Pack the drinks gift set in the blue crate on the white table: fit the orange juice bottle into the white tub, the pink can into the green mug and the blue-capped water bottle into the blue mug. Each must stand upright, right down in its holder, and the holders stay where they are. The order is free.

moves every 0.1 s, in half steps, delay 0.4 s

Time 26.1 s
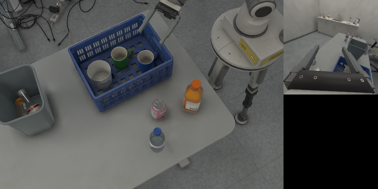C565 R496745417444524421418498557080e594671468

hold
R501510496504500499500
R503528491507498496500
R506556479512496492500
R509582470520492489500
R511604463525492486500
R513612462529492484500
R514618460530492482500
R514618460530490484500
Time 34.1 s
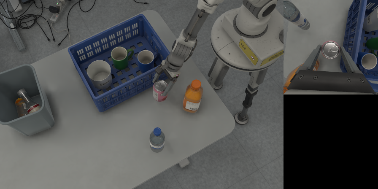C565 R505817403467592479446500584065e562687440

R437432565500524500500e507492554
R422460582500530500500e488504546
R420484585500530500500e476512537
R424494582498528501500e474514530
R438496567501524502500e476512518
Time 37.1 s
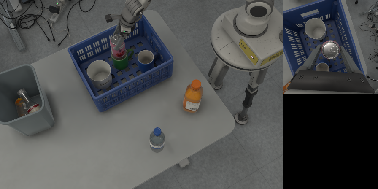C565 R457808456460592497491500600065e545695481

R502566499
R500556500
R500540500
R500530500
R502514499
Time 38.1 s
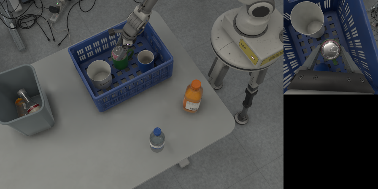C565 R457831455460591497491500600065e534706474

hold
hold
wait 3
R501482502
R503462501
R506432500
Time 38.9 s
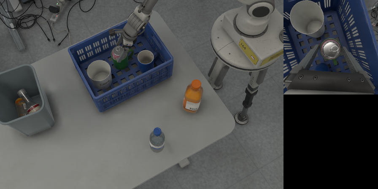C565 R458831455460591497491500600080e534706473

R510412497
R518400484e553446514
R526402464e556446498
R535418438498492501500e550452486
R540440422498484501500e541464483
R543462406497476503500
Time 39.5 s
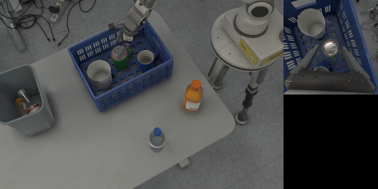C565 R459820455460591497491500600080e540700478

R544476397497472505500
R545486393497472505500
R546488388497474505500
R546492390497476505500
R546490390497476505500
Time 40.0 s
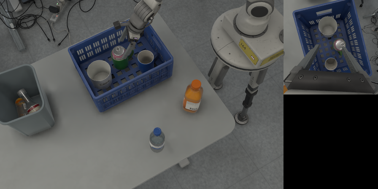C565 R468801438459591491480501598080e553688473

R548492390497478503500
R546492390497478503500
R548492390497476505500
R546492390497476505500
R547492392497476505500
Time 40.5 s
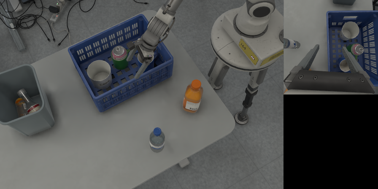C565 R480798410458588480459501591080e556685463

R547492392497478503500
R549492391497476503500
R547492392497478503500
R546492395497478505500
R542492404497480505500
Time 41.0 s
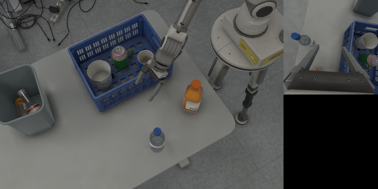C565 R490796386459587471443501582080e557686454

R533494426497484503500
R523494448499488503500
R512496473
R505498490
hold
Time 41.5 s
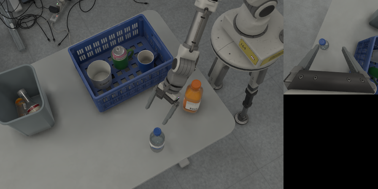C565 R502794358463584461428500569080e557689443

hold
hold
R494508494
R489520487
R483536480
R483544480500500500489
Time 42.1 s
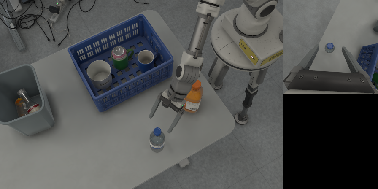C565 R504793353464584460425500566080e556690441

R487546485e491524465
R494544494500500500483
R499538498
R500530500
R500518500
